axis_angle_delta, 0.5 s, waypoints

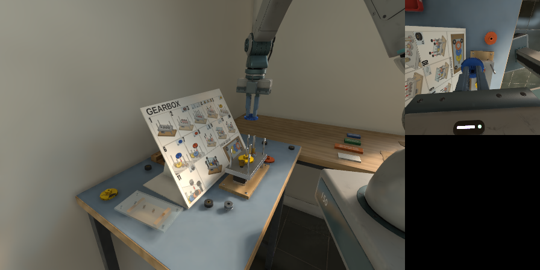R 340 -370 1049, 1 0 -100, -97 22 -1, 14. Base. Camera 345 320 1231, 24 -90 -37, -97 -25 -1

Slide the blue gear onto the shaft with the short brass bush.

position: -0.3 9.6 -1.1; rotation: 0.08 0.11 -0.99 5.6; gripper: 0.0
base: 0.0 0.0 0.0
